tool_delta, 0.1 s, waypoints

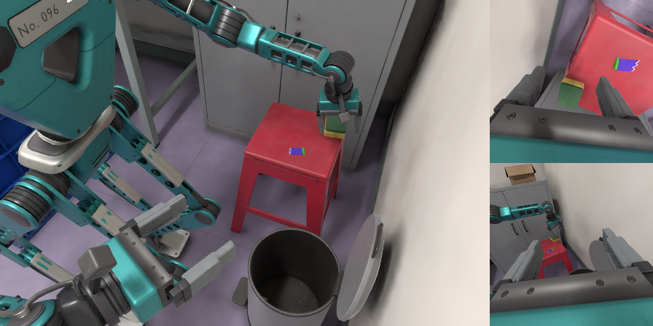R -60 416 246, 73 7 68, 68 -4 -73, 94. L 261 680 723, 22 97 8, -96 20 20, 84. Camera 1244, 0 75 66, 100 0 0

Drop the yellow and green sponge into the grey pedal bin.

R500500500 L454507517500484508500
